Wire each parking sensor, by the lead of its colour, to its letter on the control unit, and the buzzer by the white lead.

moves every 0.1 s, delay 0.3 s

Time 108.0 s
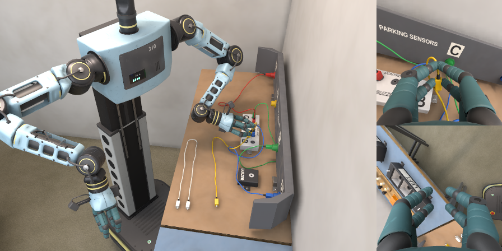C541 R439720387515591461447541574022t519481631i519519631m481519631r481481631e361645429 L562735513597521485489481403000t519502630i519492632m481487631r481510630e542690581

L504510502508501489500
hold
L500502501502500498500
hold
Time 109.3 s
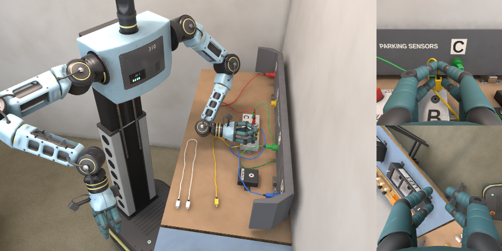C541 R439721387515591461447541574022t519481631i519519631m481519631r481481631e361645429 L566744513599499484484501401000t519501630i519492632m481487631r481510630e538696574

L491501511
L487500514
L486500515
L487500514
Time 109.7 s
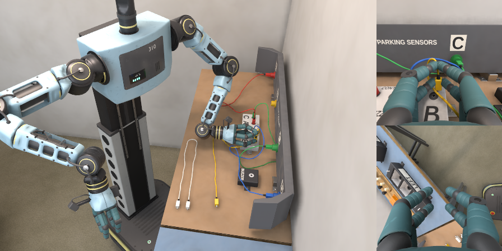C541 R439721387515591461447541574022t519481631i519519631m481519631r481481631e361645429 L566746513599499484484500401000t519501630i519492632m481487631r481510630e537697574

L487499512e494503509
L485500513e491505512
L483498514e489506515
L489489510e493501516
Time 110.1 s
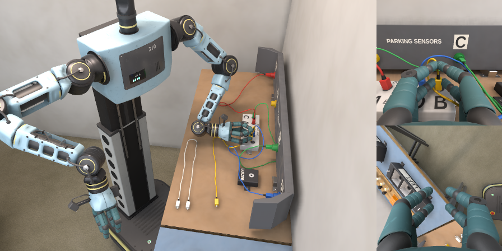C541 R439721387515591461447541574022t519481631i519519631m481519631r481481631e361645429 L561746518599499484484500401000t519501630i519492632m481487631r481510630e536697577

L499480502e497497515
L514480491e501496509
L523487484
L523496484
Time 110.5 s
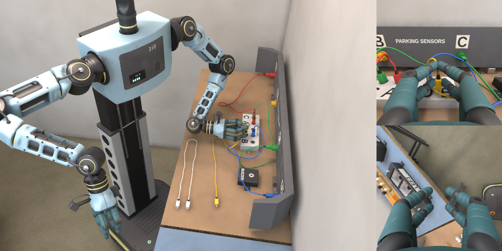C541 R439720387515591461447541574022t519481631i519519631m481519631r481481631e361645429 L556744521599499484484500401000t519501630i519492632m481487631r481510630e533698583

L516502489
L508503495
hold
hold
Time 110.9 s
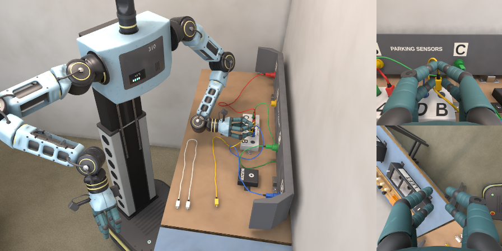C541 R439721387515591461447541574022t519481631i519519631m481519631r481481631e361645429 L563740516599499485485500401000t519501630i519492632m481487631r481510630e534697582

hold
hold
L500507501
L500513501501500499500
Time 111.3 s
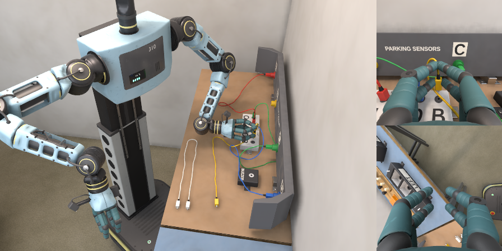C541 R439720387515591461447541574022t519481631i519519631m481519631r481481631e361645429 L565740516599499484484500401000t519501630i519492632m481487631r481510630e534697582

L499514501
L499511501
L499509501
L499508501
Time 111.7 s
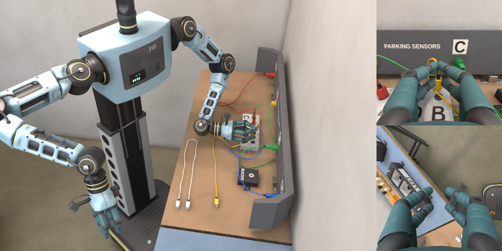C541 R439721387515591461447541574022t519481631i519519631m481519631r481481631e361645429 L565744515599498484484501401000t519501630i519492632m481487631r481510630e533699581

L500508501
L500508501
L500509501
L500510501
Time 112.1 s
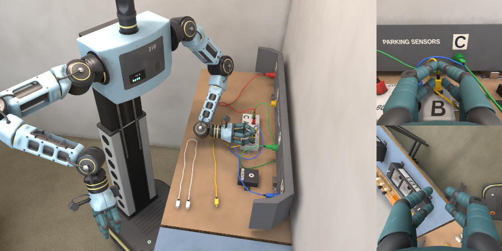C541 R439721387515591461447541574022t519481631i519519631m481519631r481481631e361645429 L564747515599498484484501401000t519501630i519492632m481487631r481510630e532700579

L501511501
L501510501
hold
hold
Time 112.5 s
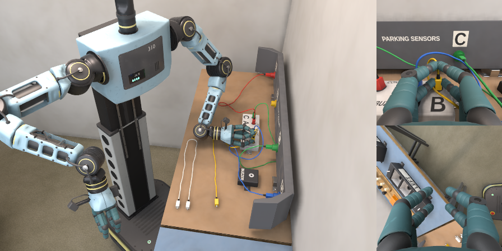C541 R439720387516591461447541574022t519481631i519519631m481519631r481481631e361645429 L564748515599497484485501401000t519501630i519492632m481487631r481510630e531701578

hold
L501507501
L501504501
L501501501
L501499501
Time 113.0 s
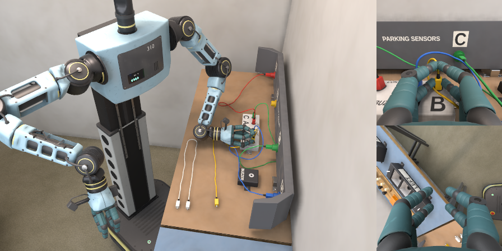C541 R438721387516591461447541574022t519481631i519519631m481519631r481481631e361645429 L564749515599496485485501401000t519501630i519492632m481487631r481510630e531701578

hold
hold
hold
hold
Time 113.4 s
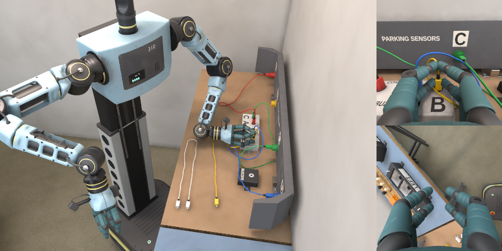C541 R439721387515591461447541574022t519481631i519519631m481519631r481481631e361645429 L564748515599498484484501401000t519501630i519492632m481487631r481510630e531701579

Lt499467472i500548451m500547457r500455457
Lt499476482i500539467m500540471r500463471
L500501501t500498495i500514490m500517491r500486492
L498500502t500515500i500492499m500497500r500507500
L493498503499500501500t499518501i500487500m500494501r500510501
L485495504497501503500t499518502i500485501m500493501r500510501
L473489507492501511500t500508501i500490501m500494500r500507501
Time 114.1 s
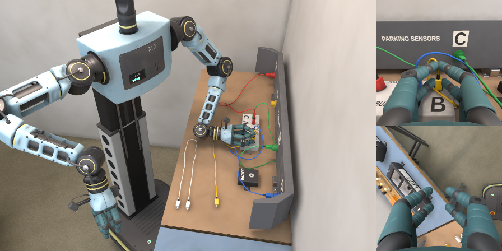C541 R439720387515591461447541574022t519481631i519519631m481519631r481481631e361645429 L564748515599498484484501401000t519505629i519493630m481486631r481512630e531701579

L462484511486502521500t500501500i500497500m500497500r500502500
L457480514480501528500m500499500
L457478513477499532500m500501500r500499500
L465476504474496533500i500501500
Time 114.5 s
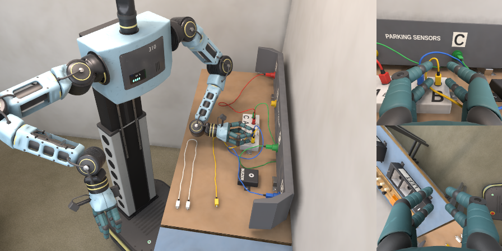C541 R439721387515591461447541574022t519481631i519519631m481519631r481481631e361645429 L556745517598509483483491402025t519521631i519480631m481480631r481520631e531699584

L473476491472493534500
L479478474472490534500
L480483460473488534500
L480489449475486532500
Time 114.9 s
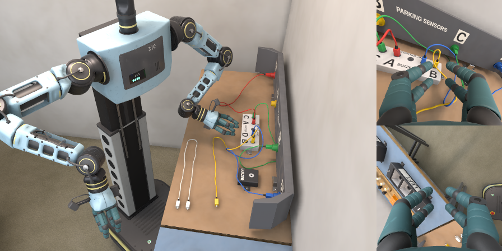C541 R439720387515591461447541574022t519481631i519519631m481519631r481481631e361645429 L543738518589541478497457410023t518519631i519480631m481481631r481520631e532694593

L480494443477485530500
L480499440480485529500
L481503439482485528500
L482507439484485527500
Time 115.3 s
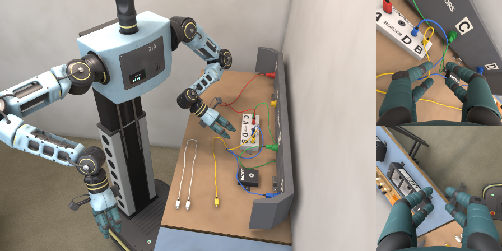C541 R439721387515591461447541574022t519481631i519519631m481519631r481481631e361645429 L536734502571565474533437430023t518519631i519481631m481481631r481519631e530700584

L483509440485484527500
L483512441486483528500
L484516442487482529500
L486519446488481529500
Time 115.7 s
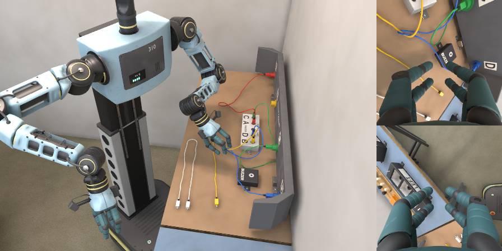C541 R439721387515591461447541574022t519481631i519519631m481519631r481481631e361645429 L530736482555579472562439450022t518519631i519481631m481481631r481519631e524707571

L488521452490480530500
L491521463492481527500
L494519474494483524500
L497516485496487518500
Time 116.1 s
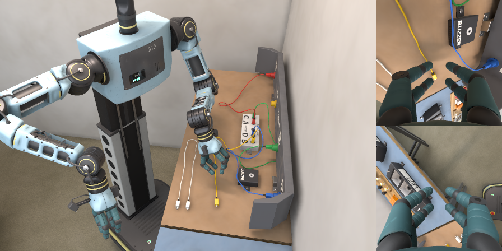C541 R439721387515591461447541574022t519481631i519519631m481519631r481481631e361645429 L524743459528591468591464479022t518519631i519481631m481481631r481519631e513711551

L499512492497491513500
L500507497498495507500
hold
hold
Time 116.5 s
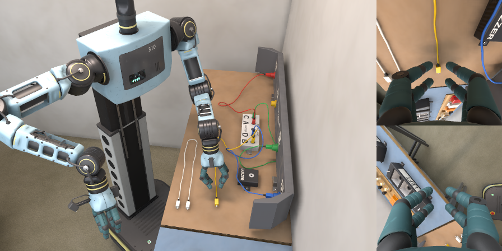C541 R439721387515591461447541574022t519481631i519519631m481519631r481481631e361645429 L522749451512593467599486496022t518519631i519481631m481481631r481519631e509711546

hold
L501500501505500501500
L501501499510500502500
L502503496516500504500
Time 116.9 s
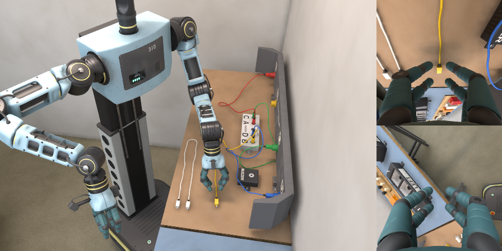C541 R439721387515591461447541574022t519481631i519519631m481519631r481481631e361645429 L522750451509594466600490499022t518519631i519481631m481481631r481519631e508711545

L503506493519500505500
L503511491521500505500
L503515491519500505500
L502518494513500503500
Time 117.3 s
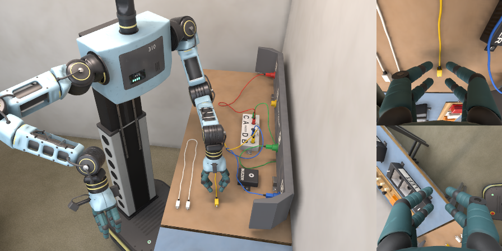C541 R439721387515591461447541574022t519481631i519519631m481519631r481481631e361645429 L522752450505598482600495498022t518519631i519481631m481481631r481519631e510707535

L502519497507500501500
L501516499502500500500
L500512501
L500506501
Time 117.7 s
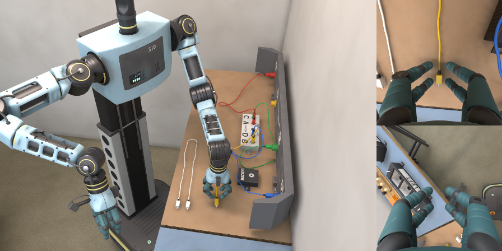C541 R439721387515591461447541574022t519481631i519519631m481519631r481481631e361645429 L523758447500600500600500498022t518519631i519481631m481481631r481519631e510699523

hold
hold
hold
hold
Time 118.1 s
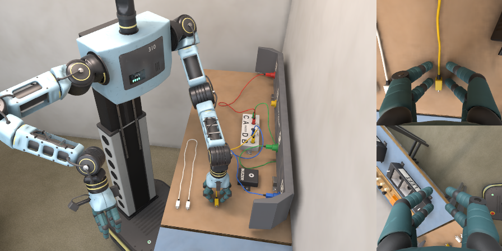C541 R439721387515591461447541574022t519481631i519519631m481519631r481481631e361645429 L523761447500600500600500497022t518519631i519481631m481481631r481519631e510698522

L500500502t500496500i500504500m500505500r500495500
L500500503
L500500502t500496500i500504500m500505500
Lt500496500i500505500m500505500r500495500
L500500500t500496500m500505500r500495500
Lt500496500i500504500m500505500r500495500
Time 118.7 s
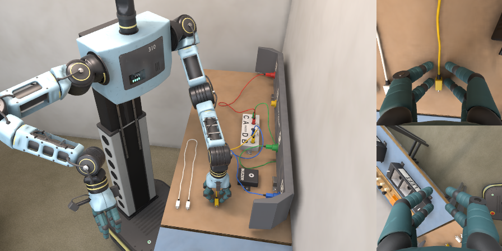C541 R439721387515591461447541574022t519481631i519519631m481519631r481481631e361645429 L523761447500600500600500497016t518516631i519484631m481484631r481516631e510699522

Lt500496500i500505500m500500499r500501500
Lt500496500m500500499
Lt500496500i500505500r500501499
Lt500496500i500505500
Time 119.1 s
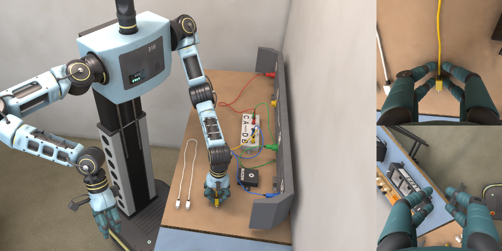C541 R439721387515591461447541574022t519481631i519519631m481519631r481481631e361645429 L523761446500600500600500497008t518512631i519488631m481486632r481513632e510698522

L500500501t500496500i500505500
Lt500495500i500505500m500499500
Lt500494500i500506500
Lt500496498i500505498m500502499r500498499
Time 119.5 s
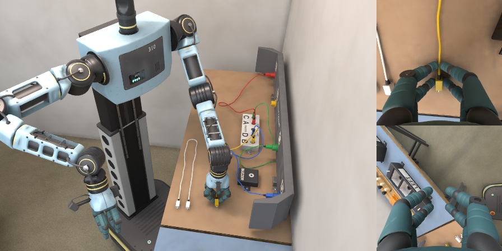C541 R439721387515591461447541574022t519481631i519519631m481519631r481481631e361645429 L523761446500600500600500497000t518508631i519492631m481486631r481515631e510698522

Lt500481489i500528483m500526487r500474487
L501497501t500469478i500544463m500543470r500458470
L503488501499499499500t500463469i500549448m500548456r500452456
L511475503497496497500r500453457
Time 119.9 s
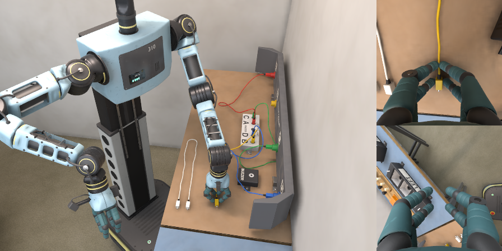C541 R439721387515591461447541574022t519481631i519519631m481519631r481481631e361645429 L523761446500600500600500497000t518507632i519492632m481486631r481514631e510698521

L523463505494491494500t500466472i500547450m500546457
L535456512491486492500t500467473
L542454520489483491500
L543457530488482491500e512516534
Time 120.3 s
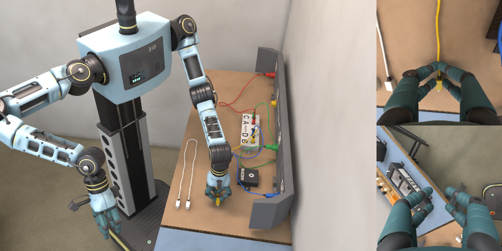C541 R439721387515591461447541574022t519481631i519519631m481519631r481481631e361645429 L526756446502600498600498500000t519503630i519495631m481489630r481512630e512699524

L542461539488483492500
L540467547489483493500
L538471552490484494500
L535476556491484495500
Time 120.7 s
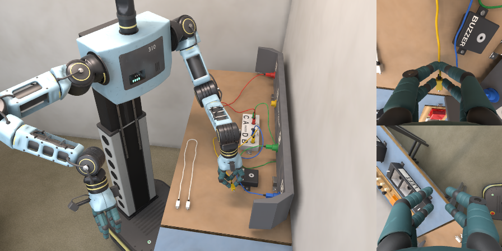C541 R439721387515591461447541574022t519481631i519519631m481519631r481481631e361645429 L540740453514598487597489521000t519503630i519495631m481489630r481511630e516705536

L533480559491485497500e501510547
L531484562492485498500e497509548
L530486563493486499500e495506548
L528489565494486500500e493504547
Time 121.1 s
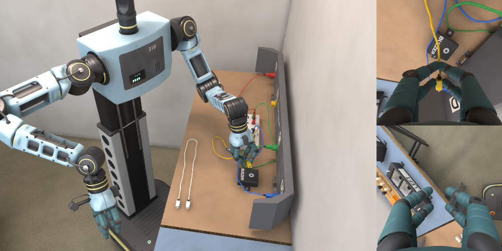C541 R439721387515591461447541574022t519481631i519519631m481519631r481481631e361645429 L553730471524594478590486541000t519503630i519495631m481489630r481511630e518709553

L526491566495487501500e490502545
L525494567495487502500
L523496567496487502500
L522498567497486503500
